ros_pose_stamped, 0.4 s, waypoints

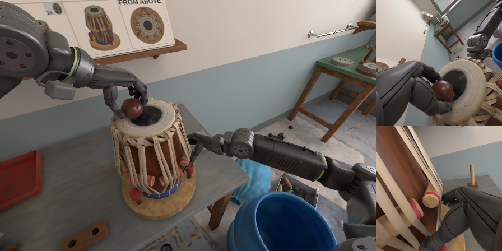R 465 -84 848, -11 81 -57, 99 14 1, 81, tips 13 -11 103, 18 89 104, 3 90 105, -10 90 102, -24 88 85. L 449 32 1072, 8 -12 -99, -50 86 -14, 42, tips 12 -12 104, 19 -65 105, 4 -68 106, -10 -62 102, -23 -62 92. Base. Head -14 43. Camera 133 -20 1290, 71 -18 -68, -24 -97 0
right_pose: {position: {x: 0.4652, y: -0.0841, z: 0.8482}, orientation: {x: -0.581, y: -0.669, z: -0.307, w: 0.348}}
right_gripper: {position: 0.0806}
right_thumb: {thumb_x: 0.0129, thumb_y: -0.0110, thumb_z: 0.1028}
right_index: {index_x: 0.0179, index_y: 0.0895, index_z: 0.1041}
right_middle: {middle_x: 0.0031, middle_y: 0.0897, middle_z: 0.1054}
right_ring: {ring_x: -0.0103, ring_y: 0.0905, ring_z: 0.1022}
right_little: {little_x: -0.0237, little_y: 0.0883, little_z: 0.0855}
left_pose: {position: {x: 0.4488, y: 0.0320, z: 1.0719}, orientation: {x: -0.261, y: 0.963, z: -0.067, w: 0.022}}
left_gripper: {position: 0.0420}
left_thumb: {thumb_x: 0.0119, thumb_y: -0.0116, thumb_z: 0.1045}
left_index: {index_x: 0.0187, index_y: -0.0647, index_z: 0.1054}
left_middle: {middle_x: 0.0038, middle_y: -0.0676, middle_z: 0.1057}
left_ring: {ring_x: -0.0104, ring_y: -0.0624, ring_z: 0.1023}
left_little: {little_x: -0.0231, little_y: -0.0621, little_z: 0.0918}
base: {forward: 0.0000, left: 0.0000, turn_left: 0.000}
head: {pan: -0.245, tilt: 0.748}

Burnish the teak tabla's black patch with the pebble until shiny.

right_pose: {position: {x: 0.4661, y: -0.0852, z: 0.8476}, orientation: {x: -0.581, y: -0.669, z: -0.306, w: 0.348}}
right_thumb: {thumb_x: 0.0131, thumb_y: -0.0107, thumb_z: 0.1029}
right_index: {index_x: 0.0176, index_y: 0.0894, index_z: 0.1042}
right_middle: {middle_x: 0.0031, middle_y: 0.0895, middle_z: 0.1056}
right_ring: {ring_x: -0.0102, ring_y: 0.0904, ring_z: 0.1022}
right_little: {little_x: -0.0238, little_y: 0.0878, little_z: 0.0860}
left_pose: {position: {x: 0.4519, y: 0.0282, z: 1.0681}, orientation: {x: -0.260, y: 0.963, z: -0.064, w: 0.020}}
left_gripper: {position: 0.0272}
left_thumb: {thumb_x: 0.0137, thumb_y: -0.0459, thumb_z: 0.0945}
left_index: {index_x: 0.0175, index_y: -0.0466, index_z: 0.1014}
left_middle: {middle_x: 0.0042, middle_y: -0.0555, middle_z: 0.1032}
left_ring: {ring_x: -0.0098, ring_y: -0.0570, ring_z: 0.1013}
left_little: {little_x: -0.0230, little_y: -0.0619, little_z: 0.0918}
base: {forward: 0.0000, left: 0.0001, turn_left: 0.000}
